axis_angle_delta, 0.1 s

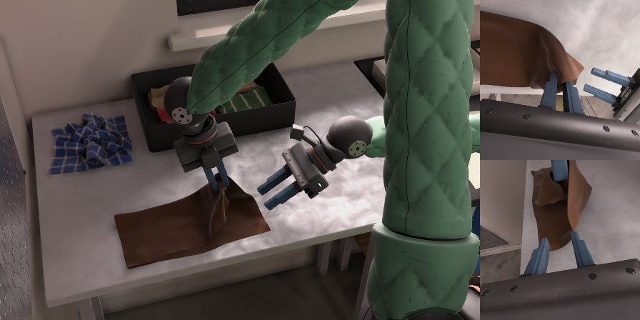R 542 381 51, -17 81 -56, 98 21 0, 36. L 543 481 100, 0 -25 -97, 21 -95 24, 11. Camera -356 519 943, 75 -7 -66, -9 -100 0

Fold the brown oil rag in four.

right position: 0.0 0.0 -0.1
left position: -0.1 0.0 0.0; rotation: -0.01 0.34 0.94 0.8; gripper: 0.8
